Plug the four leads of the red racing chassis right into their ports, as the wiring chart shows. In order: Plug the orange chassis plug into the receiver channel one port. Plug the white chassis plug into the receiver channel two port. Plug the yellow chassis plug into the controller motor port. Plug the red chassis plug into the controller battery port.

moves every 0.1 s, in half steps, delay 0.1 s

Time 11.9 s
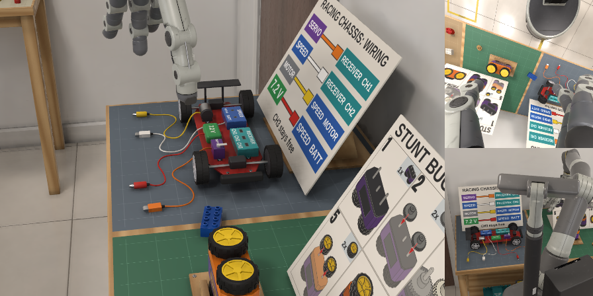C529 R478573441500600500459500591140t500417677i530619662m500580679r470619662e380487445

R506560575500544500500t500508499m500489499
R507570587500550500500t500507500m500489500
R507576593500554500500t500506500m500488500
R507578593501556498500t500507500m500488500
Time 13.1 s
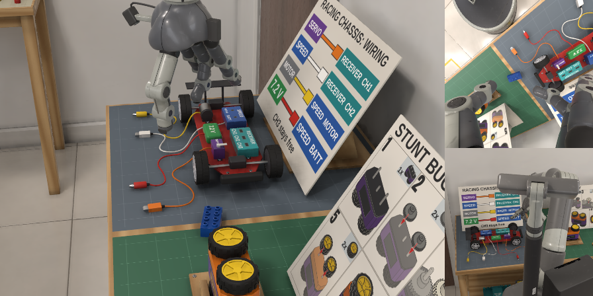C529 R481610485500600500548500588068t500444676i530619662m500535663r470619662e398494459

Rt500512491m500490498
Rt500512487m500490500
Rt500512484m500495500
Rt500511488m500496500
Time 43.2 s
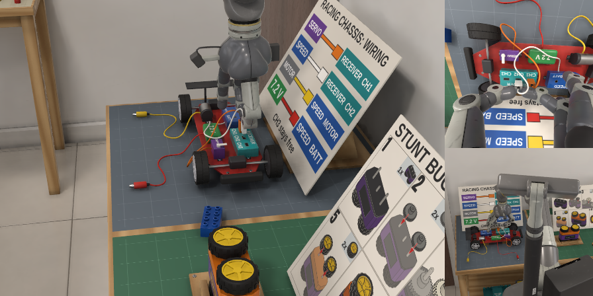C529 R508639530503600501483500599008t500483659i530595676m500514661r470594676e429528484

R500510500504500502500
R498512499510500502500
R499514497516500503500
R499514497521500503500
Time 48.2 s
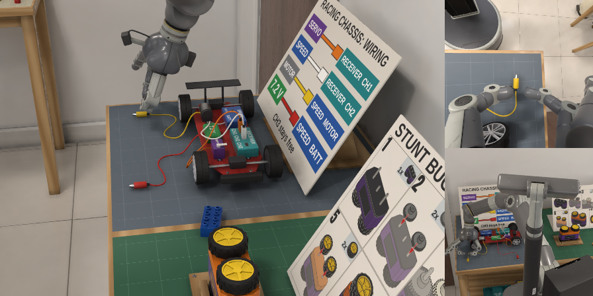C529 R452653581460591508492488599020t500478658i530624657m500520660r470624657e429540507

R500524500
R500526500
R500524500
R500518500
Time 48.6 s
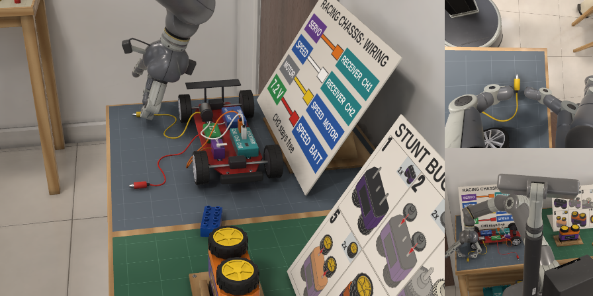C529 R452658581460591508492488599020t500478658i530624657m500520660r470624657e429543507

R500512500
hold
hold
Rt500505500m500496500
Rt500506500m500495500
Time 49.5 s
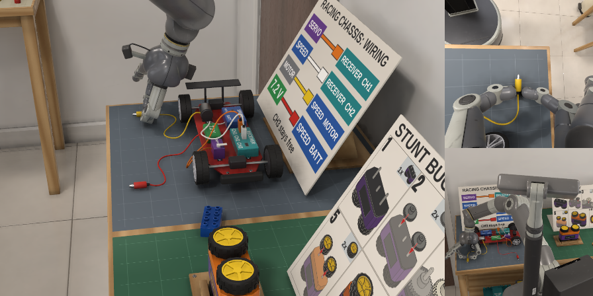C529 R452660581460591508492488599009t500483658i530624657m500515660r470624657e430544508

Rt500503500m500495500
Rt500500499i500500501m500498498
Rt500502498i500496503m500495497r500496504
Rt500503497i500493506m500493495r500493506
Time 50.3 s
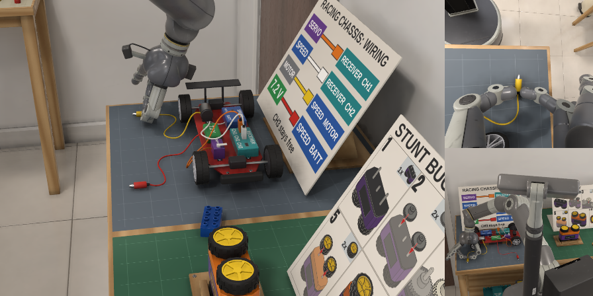C529 R452660581460591508492488599005t500484658i530617663m500512660r470617663e430544508

Ri500492505r500492505
Rt500506497i500492505m500491495r500492505
R500496500t500509495i500492505m500486492r500493504
R500490500i500492505r500492504
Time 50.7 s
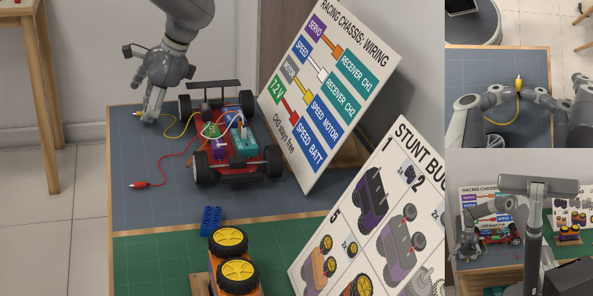C529 R452660581460591508492488599005t500484658i530607670m500512660r470607670e430544508

R501478498500506500500i500492504
R501464498499514497500t500510494i500495502r500494503
R500442496498532495500i500497501r500494503
R500422496497550492500i500497501e477414454
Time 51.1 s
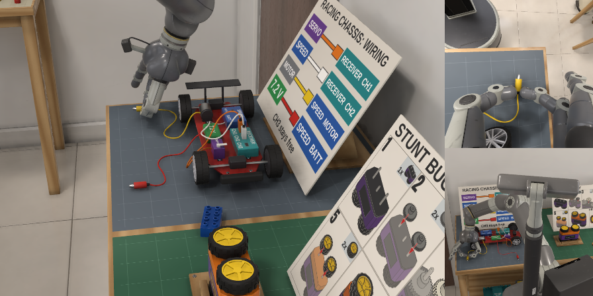C529 R452655581462592510497488599005t500484658i530598675m500512660r470599674e429540506

R501412494496568489500e461396454
R499414493493582490500
R499432493491586491500
R501454494488586492500
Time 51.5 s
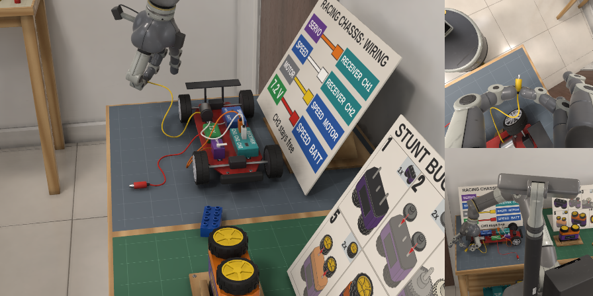C529 R453637580477595522545490589005t500484658i530595676m500512660r470595676e420518498

R502474495487584494500
R504486495487582494500
R504490495486582498500
R504490495485584500500
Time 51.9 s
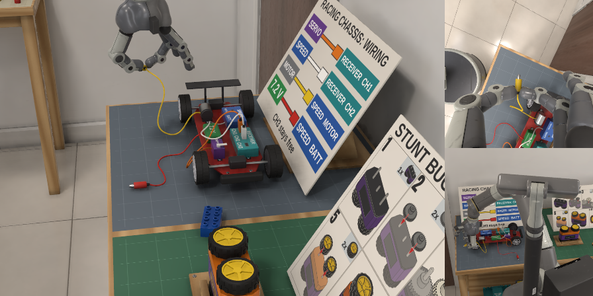C529 R454630578497598522590493543005t500484658i530595676m500512660r470595676e405503503

R504494495484586502500
R507496494483588503500
R511504490484590506500
R517518488485590509500
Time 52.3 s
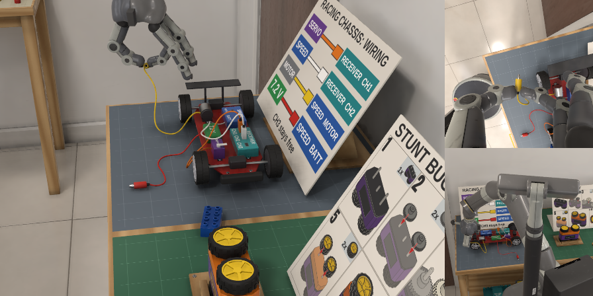C529 R455628577506599509597496478005t500484658i530595676m500512660r470595676e395501515

R521532483488590512500
R525544478490588513500e528548535
R525548474492582512500
R524544476497572512500
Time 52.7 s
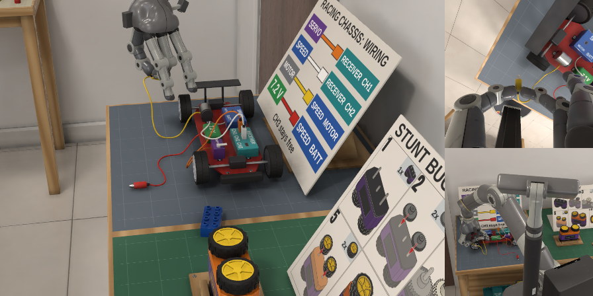C529 R460635573499600497560498420005t500484658i530595676m500512660r470595676e397509525

R517534481499556508500
R512522488500536504500
R505510494501520503500
hold
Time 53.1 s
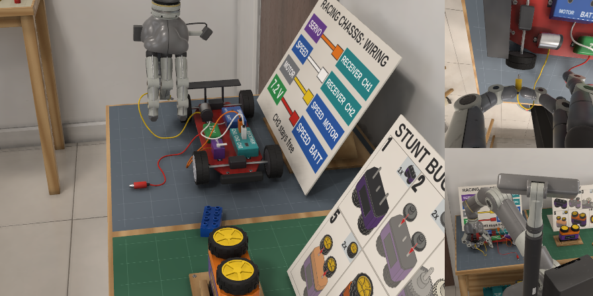C529 R463643569490600498520500402005t500484658i530595676m500512660r470595676e402516528

hold
R502500501500500500500
R506500501501500498500
R510500502502500496500
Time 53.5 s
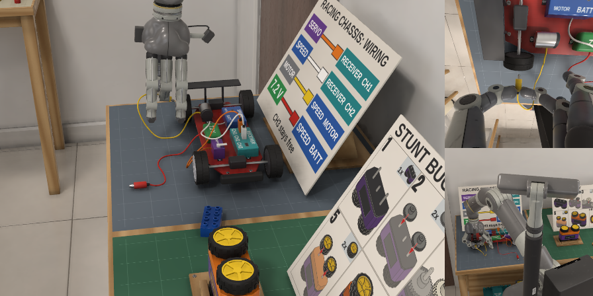C529 R464643568490599498516500401005t500484658i530595676m500512660r470595676e402516528

R512496503501500494500
R512492503501500494500
R510490502
R511488500500500496500
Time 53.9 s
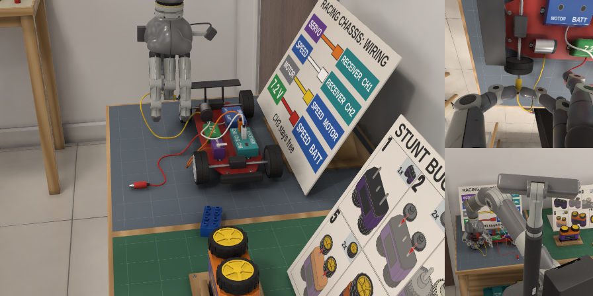C529 R466642569493600499516500401005t500484658i530595676m500512660r470595676e402516528

R511488500500500496500
R510488502502500496500
R512488503502500496500
R513490501502500496500
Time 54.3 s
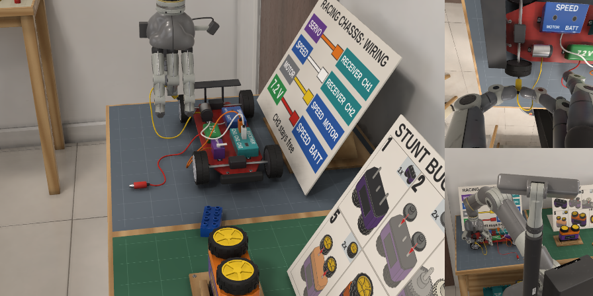C529 R468640569496600499516500401005t500484658i530595676m500512660r470595676e401515528

R513492501500500496500
R513494501
R510496502501500498500
R508498501501500498500
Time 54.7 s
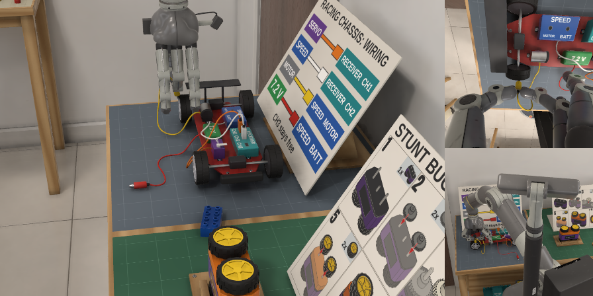C529 R471638570499600500516500401005t500484658i530595676m500512660r470595676e401515528

R503496499
R498492499
R501482498501496498500
R506472496500492500500
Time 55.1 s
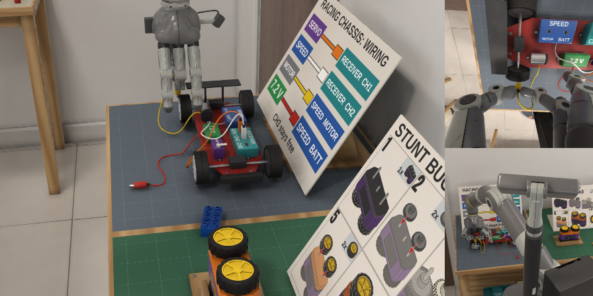C529 R472637570500600500516500401005t500484658i530595676m500512660r470595676e401514527

R524468491500482500500
R543470487500468500500
R564478480500452500500
R581488477500440500500
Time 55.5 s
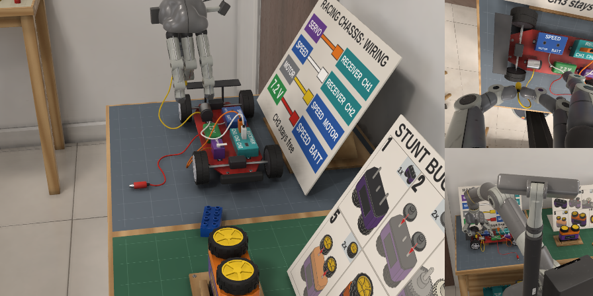C529 R478630568500600500531500405005t500484658i530595676m500512660r470595676e402514524

R586500475499438502500
R581508475500442500500
R564520480500452500500
R545526487500466500500
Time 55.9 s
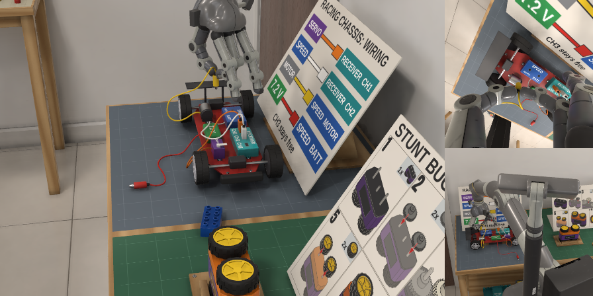C529 R496630563500600500570500429005t500484658i530595676m500512660r470595676e415524519

R525530494503482499500
R510528498501492498500
R503520499501498498500
R500512500
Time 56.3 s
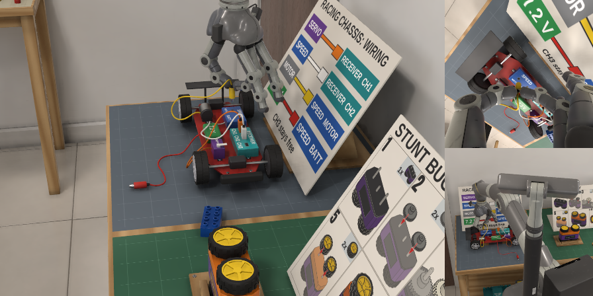C529 R502636561499600500582500442005t500484658i530595676m500512660r470595676e420532518

hold
hold
hold
hold
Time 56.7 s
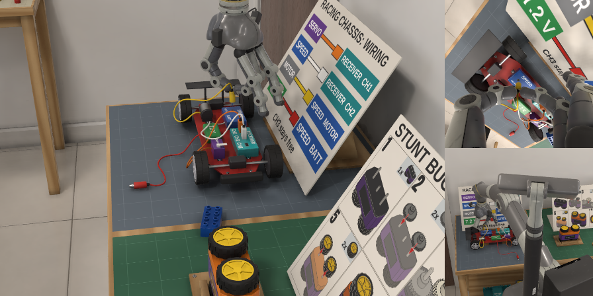C529 R502637561500600500581500442005t500484658i530595676m500512660r470595676e420533518

hold
R500500500
R499502502
R499506502
R500510500
R500510500
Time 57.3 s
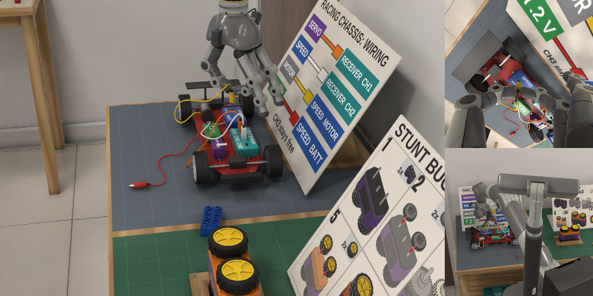C529 R502638561500600500581500442005t500484658i530595676m500512660r470595676e420533518

R500510500
R500508500
R500508500
R502508501
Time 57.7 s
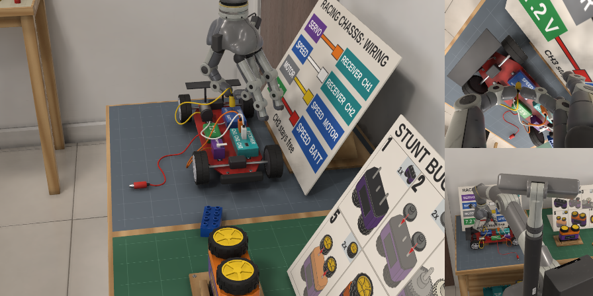C529 R502640561500600500581500442005t500484658i530595676m500512660r470595676e421534519

R500510500
R500512500
R498514499
R498516499
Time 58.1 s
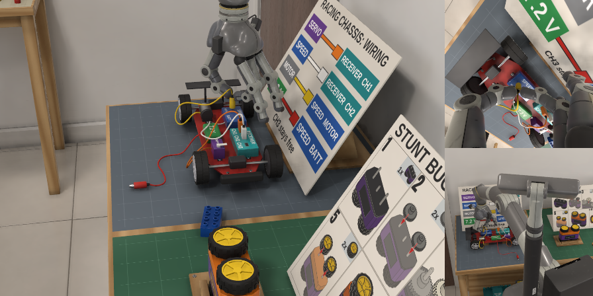C529 R502641561500600500581500442005t500484658i530595676m500512660r470595676e421535519

R498518499
R499520497
R499520497
R497522497
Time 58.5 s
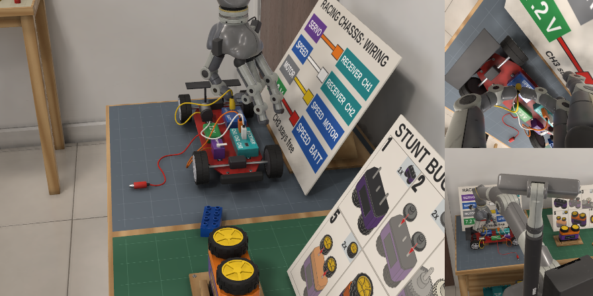C529 R502643561500600501581500442005t500484658i530595676m500512660r470595676e421536519

hold
R498514499m500486494
hold
hold
R498508499
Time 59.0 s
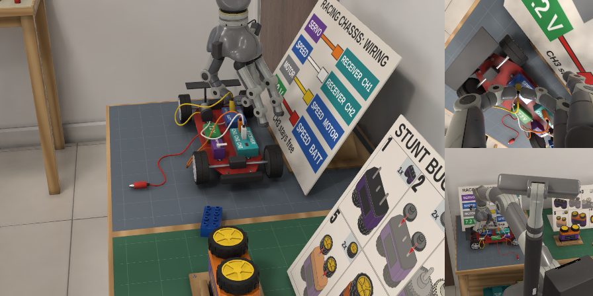C529 R502644561501600501581500442006t500484658i530595676m500513659r470595676e422536519

R498504499t500508496m500489496
R498504499t500503499m500496499
Rt500499500m500501500
R498504499t500497500m500502500
Rm500503500
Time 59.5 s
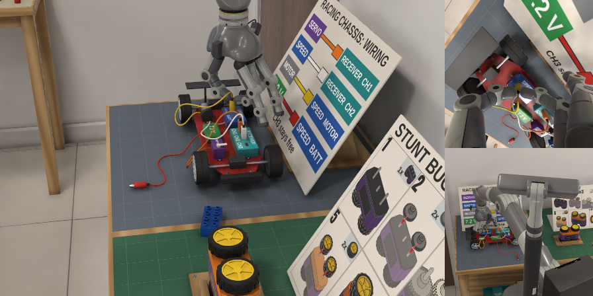C529 R502644561500600501581500442006t500484658i530595676m500513660r470595676e421536519

hold
hold
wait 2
R500494500
R500486500
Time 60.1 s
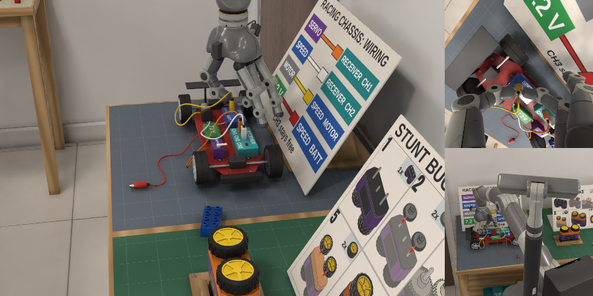C529 R502644561500600500581500442011t500481658i530595676m500515660r470595676e421536519

R500470500i500507497r500507497
R497454497500496500500t500497500i500518490m500504500r500517491
R492446490501486498500t500496500i500520488m500505500r500519489
R482448477503472497500i500518488r500515490
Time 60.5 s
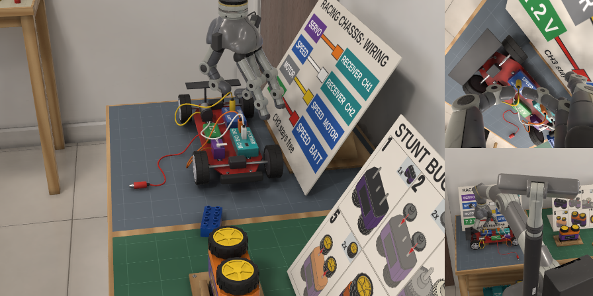C529 R502638561500600500582500443012t500481658i530602673m500516660r470602673e420532518

R470464460507450494500i500513491r500512491
R459480444510432493500i500509493r500511491e481420421
R454494436513422495500i500505496e488432405
R453502433517418497500i500503497r500505496
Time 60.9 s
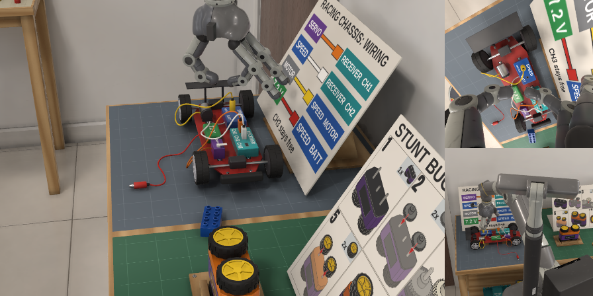C529 R496630552504600506597498476020t500478658i530622660m500520660r470620661e415516507

R453506435516418498500
R454506436515420500500
R456506436515422505500
R458506437514424508500
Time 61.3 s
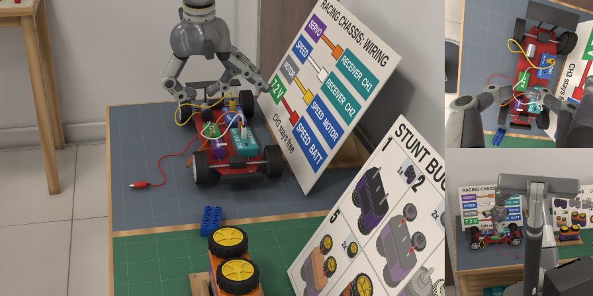C529 R485631538499598519592494539020t500477658i530624657m500520660r470625657e414507486

R457508439513422510500
R455510438512418512500
R456514436511420514500
R458528437509426515500
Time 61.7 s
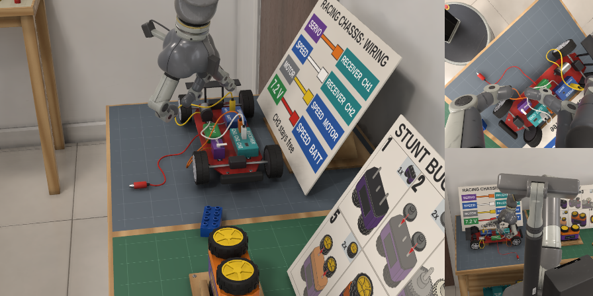C529 R474632525480596522552491585020t500477658i530625657m500520660r470625657e417510470

R460544443506432516500
R464558449503442512500
R468566455501454512500
R473562464500466509500
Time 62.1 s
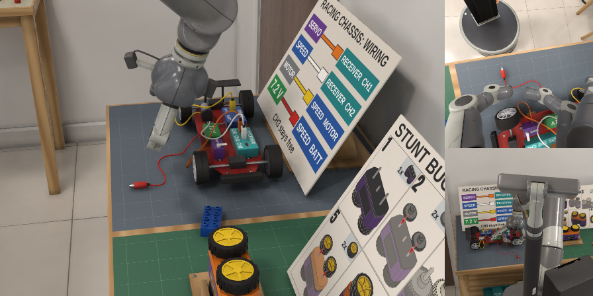C529 R465641512463592512503488599020t500477658i530625657m500520660r470625657e422518464

R481548474498476505500
R489530486498488504500
R495516496499496502500
hold
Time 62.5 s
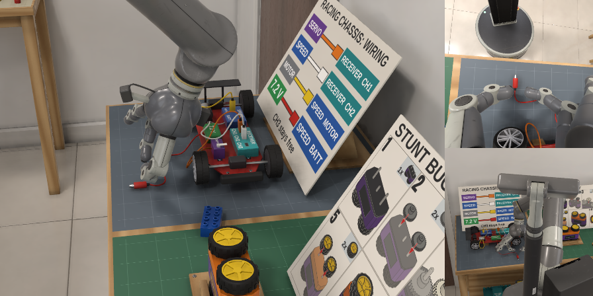C529 R460651506456590505484487598020t500477658i530625657m500520660r470625657e427524464

hold
hold
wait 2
R500504500
R500510500
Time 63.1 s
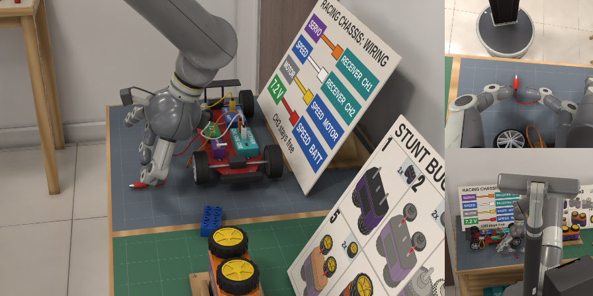C529 R460652505456590504484488598020t500477658i530625657m500520660r470625657e427525464

R498518499
R498524499
R500526500501498498500
R500524500e507516494
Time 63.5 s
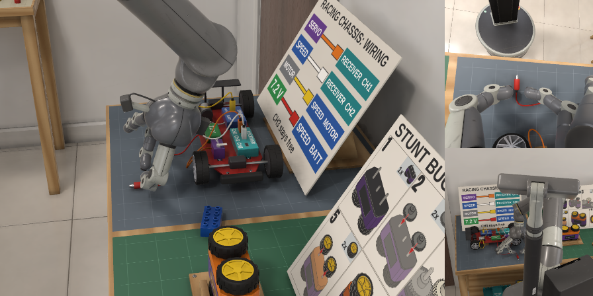C529 R460656505456590504484488598020t500477658i530625657m500520660r470625657e428527464

R500518500
R500512500
hold
hold
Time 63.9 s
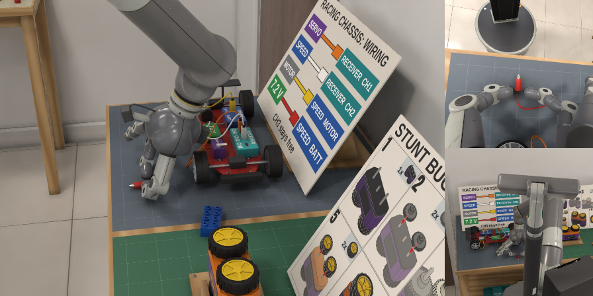C529 R460660505457590504483488598020t500477658i530625657m500520660r470625657e429530464

Rt500505500m500496500
R500500500m500495500
Rt500505500m500495500
Rt500504500m500495500
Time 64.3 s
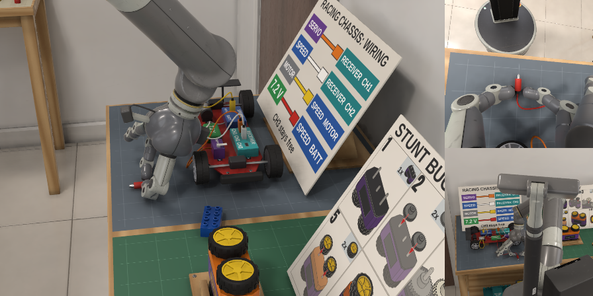C529 R460660505457590504483488598013t500481658i530625657m500517660r470625657e429530464

Rt500503500m500495500
Rt500503500m500495500
Rt500504500m500495500
Rt500500499m500499499
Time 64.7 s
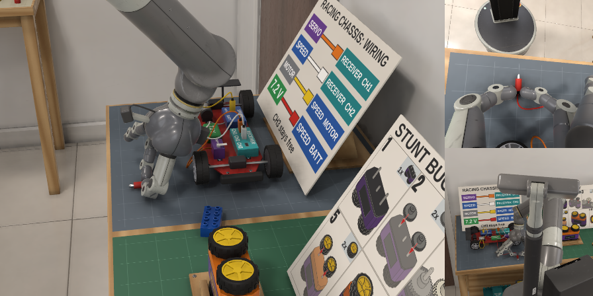C529 R460660505457590504483488598006t500484659i530625657m500512660r470625657e429530464

Rt500501498i500498502m500496497r500499501
Rt500503497i500493506m500493496r500495504
Rt500504497i500493506m500492496r500491508
Ri500492506m500493496
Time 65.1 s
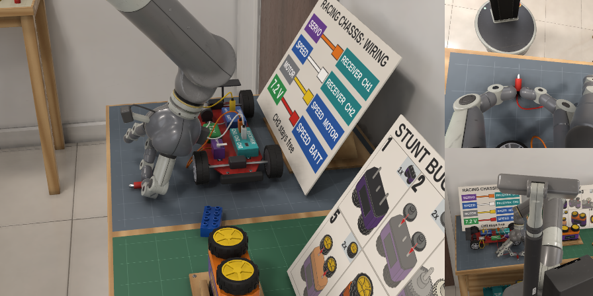C529 R460660505457590504483488598005t500483658i530621660m500512660r470621660e429530464

Rt500505497i500492506m500492496r500492506
Ri500492506r500492506
Ri500492505r500492506
Rt500506497i500492505m500490495r500493505
